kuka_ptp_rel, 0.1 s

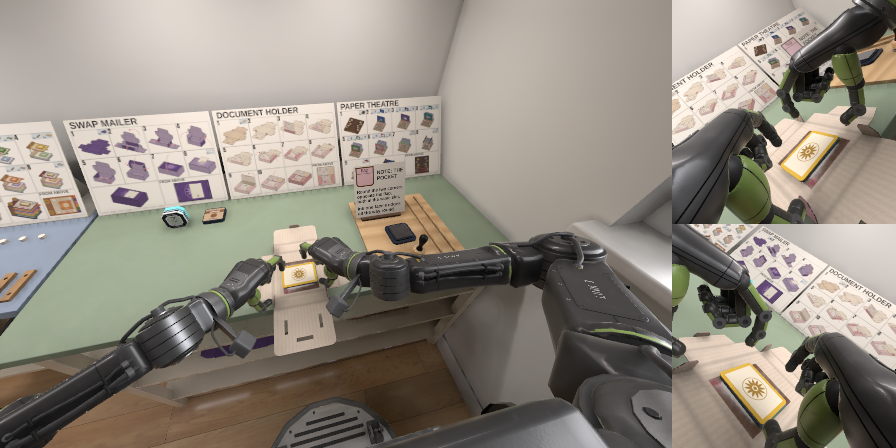R joints 64 48 -90 132 6 -51 79, 427 -28 853, 31 34 -89, 78 44 44, 39, tips 15 10 116, 15 83 118, 6 44 74, -10 40 66, -21 39 59. L joints 31 51 -55 137 15 -50 52, 401 60 852, 31 -35 -88, -77 46 -45, 43, tips 15 -6 115, 15 -84 117, 6 -44 74, -10 -40 66, -21 -39 60. Torso joints 343. Base. Head -12 44. Camera 101 -18 1316, 70 -15 -70, -21 -98 0

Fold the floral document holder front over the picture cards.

R: PTP_REL {A1 3.62, A2 -0.44, A3 -2.44, A4 -4.73, A5 4.26, A6 8.48, A7 -3.44}
R: GRIP(39.7)
L: PTP_REL {A1 1.86, A2 4.83, A3 -2.26, A4 0.04, A5 5.73, A6 7.64, A7 -4.96}
L: GRIP(40.4)
L: SET_thumb({thumb_x 0.1, thumb_y -0.7, thumb_z 0.9})
